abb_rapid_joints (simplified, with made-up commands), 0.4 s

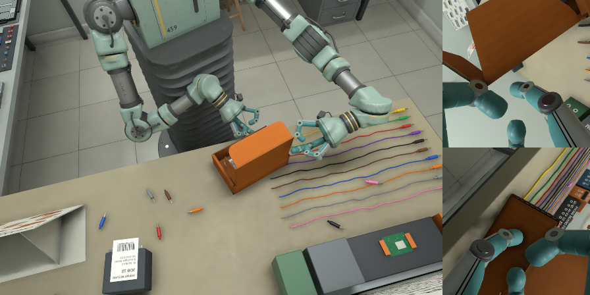R joints 26 15 -75 122 12 -97 96, 419 66 47, 76 34 -56, 57 7 82, 9, tips 0 0 146, 16 10 108, -16 9 108. L joints 65 17 -40 33 149 -120 -48, 606 88 180, -21 -89 -41, 2 41 -91, 9, tips 0 0 147, 16 -10 108, -16 -9 108. Torso joints 402. Base. Camera 875 -270 944, -45 20 -87, 51 86 -7
T_ROB_R: MoveAbsJ [25.6,14.5,-75.4,121.6,12.1,-97.0,95.6], v10, fine, tool0;
T_ROB_R: g_MoveTo 9.2;
T_ROB_R: Set_thumb [0.0,0.1,146.5];
T_ROB_R: Set_index [16.2,9.9,108.0];
T_ROB_R: Set_middle [-16.2,9.3,108.0];
T_ROB_L: MoveAbsJ [65.3,16.8,-39.7,33.5,149.1,-120.0,-48.0], v10, fine, tool0;
T_ROB_L: g_MoveTo 8.9;
T_ROB_L: Set_thumb [0.0,0.1,146.8];
T_ROB_L: Set_index [16.0,-9.5,108.1];
T_ROB_L: Set_middle [-16.2,-9.1,108.1];
Set_torso [401.9];
Set_base [0.0,0.0,0.0];

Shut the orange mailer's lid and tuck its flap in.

T_ROB_R: MoveAbsJ [25.6,14.9,-75.3,121.7,12.2,-96.7,95.6], v10, fine, tool0;
T_ROB_R: g_MoveTo 9.1;
T_ROB_R: Set_thumb [0.0,0.2,146.5];
T_ROB_R: Set_index [16.9,9.3,108.5];
T_ROB_R: Set_middle [-16.2,9.4,107.9];
T_ROB_L: MoveAbsJ [64.8,17.3,-39.7,35.1,149.0,-119.5,-47.3], v20, fine, tool0;
T_ROB_L: g_MoveTo 9.0;
T_ROB_L: Set_index [16.1,-9.6,108.0];
T_ROB_L: Set_middle [-16.3,-9.2,108.1];
Set_base [0.1,0.0,0.0];
